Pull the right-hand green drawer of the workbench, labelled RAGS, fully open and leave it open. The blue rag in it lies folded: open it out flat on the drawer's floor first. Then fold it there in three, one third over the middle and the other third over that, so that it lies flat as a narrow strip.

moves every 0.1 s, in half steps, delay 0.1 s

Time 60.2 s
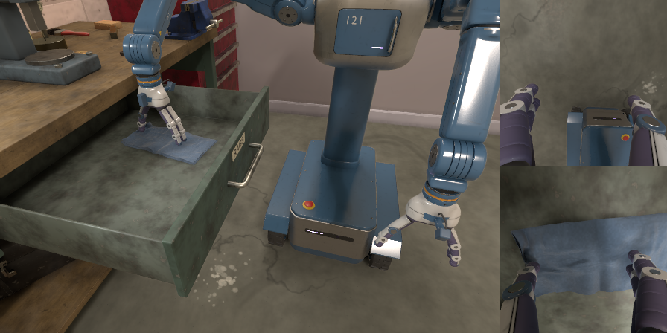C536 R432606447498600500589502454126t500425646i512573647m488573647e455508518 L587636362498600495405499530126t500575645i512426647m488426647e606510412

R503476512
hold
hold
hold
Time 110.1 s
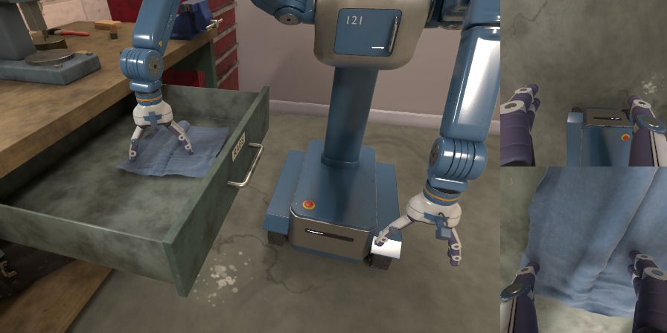C536 R437609425499600500596501527126t500425645i512574646m488574646e467498485 L588636362498600495405499530126t500575645i512426647m488426647e606510412

R496498505m500499501
R493498506
R493498506i500498501
R493498506
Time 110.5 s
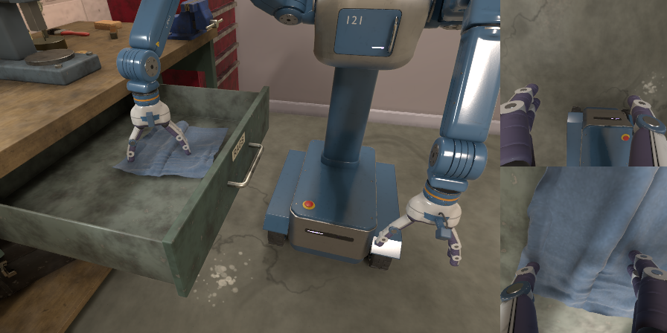C536 R435609425499600500596501527126t500425645i512574647m488574647e466499484 L588636362498600495405499530126t500575645i512426647m488426647e606510412

R495498506
R493498506
R493498506
R494498504500500500500m500500499
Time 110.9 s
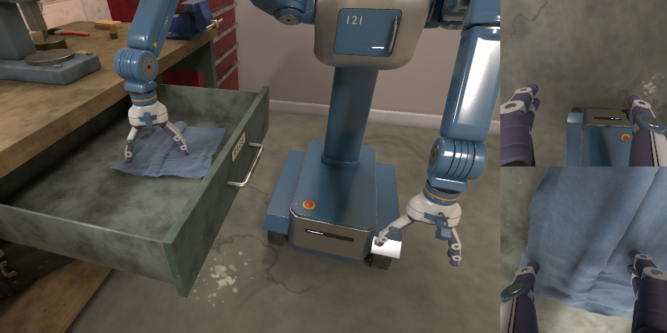C536 R434609425499600500596501527126t500425645i512574647m488574647e466500484 L588636362498600495405499530126t500575645i512426647m488426647e606510412

R496498505
R495498506i500499501
R495498506
hold
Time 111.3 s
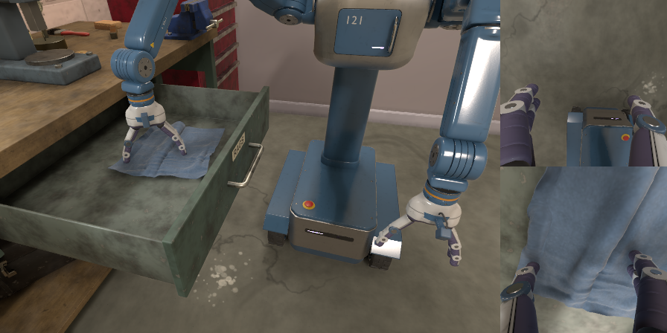C536 R433609424500600500596500527126t500425645i512574647m488574646e466500483 L588636362498600495405499530126t500575645i512426647m488426647e606510412

R499498506m500500501
hold
Ri500497501
hold
R501496507
R501484507
R501470507
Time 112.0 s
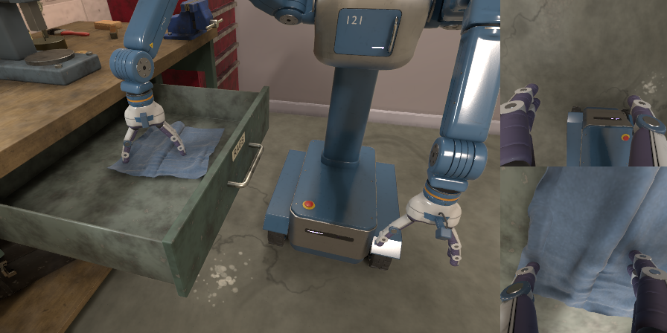C536 R432609424500600500596500527126t500425645i512574647m488574647e466500483 L588636362498600495405499530126t500575645i512426647m488426647e606510412

R501462507i500500499
R500464509i500501499
R498476508i500502499
hold
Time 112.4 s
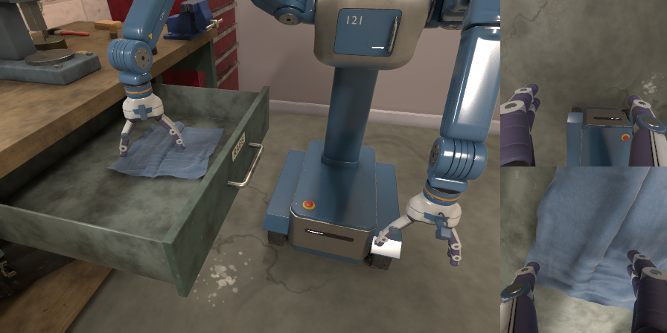C536 R432603424499600499596501528126t500425645i512572647m488574647e467497486 L588636362498600495405499530126t500575645i512426647m488426647e606510412

hold
hold
R503496517502506501500t500506500i500494500m500494500
R506498525502510501500t500513500i500488500m500488500
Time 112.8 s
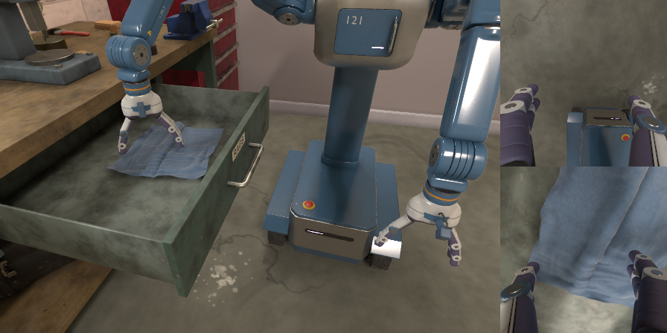C536 R432603425499600500596501526126t500426645i512572647m488572647e466497487 L588636362498600495405499530126t500575645i512426647m488426647e606510412

R506498531501512498500t500512500i500489500
R505498533501510498500t500510500i500489500m500490499
R505498533500512500500t500507500i500489500m500490500
R506498534500512500500t500505500i500489500m500489500
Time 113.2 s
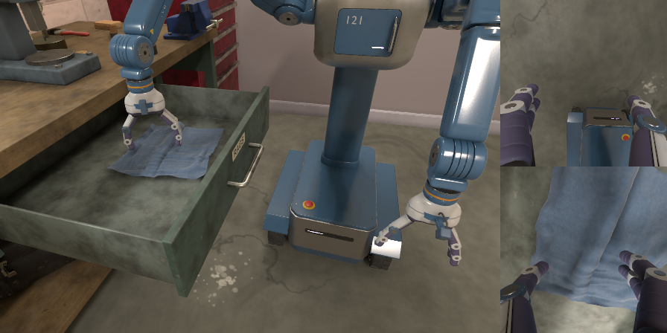C536 R433603429500600500598500520102t500440646i512559647m488559647e465497491 L588636362498600495405499530126t500575645i512426647m488426647e606510412

R507496536501514498500t500505500i500489500m500489500
R508496539503514499500t500506500i500489500m500489500
R508498539502514501500t500508500i500489500m500489500
R508498541502514501500t500509500i500490500m500490500
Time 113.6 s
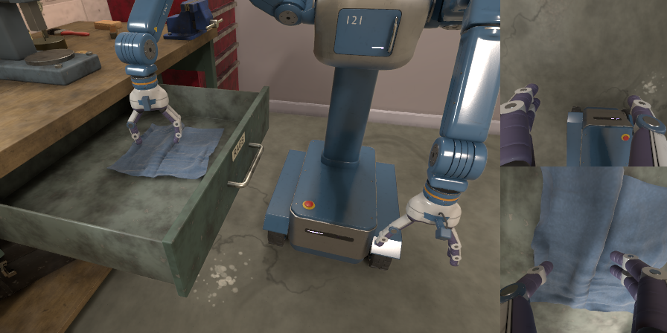C536 R435603435500600500600500510078t500448646i512543647m488544647e461498500 L588636362498600496405499530126t500575645i512426647m488426647e606510412

R508498541501516498500t500509500i500495500m500496500
R508496541501516498500t500509500i500497500m500496500
R508496541501516498500t500508500
R509496544503514499500t500505499i500492499m500491499
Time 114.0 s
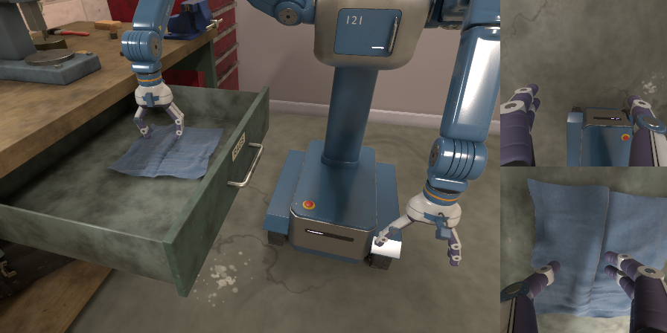C536 R436603441501600500600499498062t500459646i512538647m488538647e458501511 L588636362498600496405499530126t500575645i512426647m488426647e606510412

R507496543503514499500t500503500i500499500m500499500
R508498541501512498500i500501500m500501500
R507496538501510498500
R506496536503510499500
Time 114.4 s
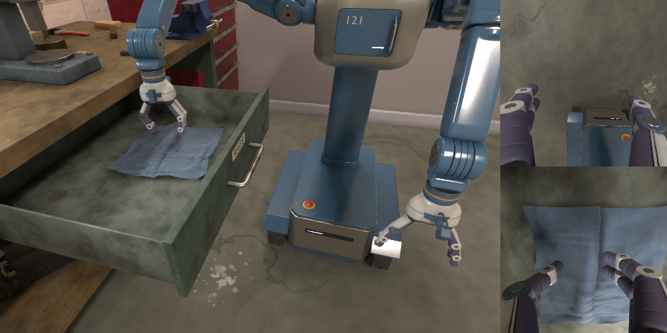C536 R437603446501600500600498491057t500462646i512536647m488536647e456507518 L588636362498600496405499530126t500575645i512426647m488426647e606510412

R506496536503510499500
R508498535503508499500
R506508529
R504518524500502500500
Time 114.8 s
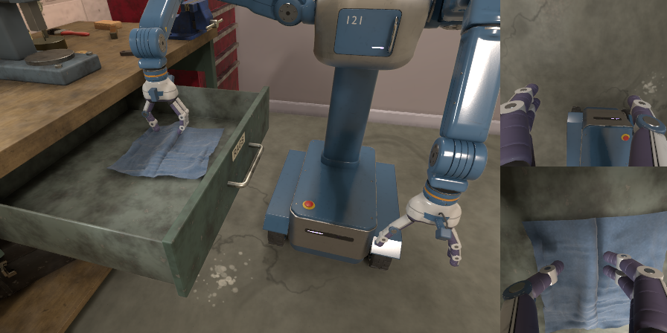C536 R438604450502600501599498485058t500462646i512537647m488537647e454514525 L588636362498600495405499530126t500575645i512426647m488426647e606510412

R502526519
R503524517
R503512517
R503500517
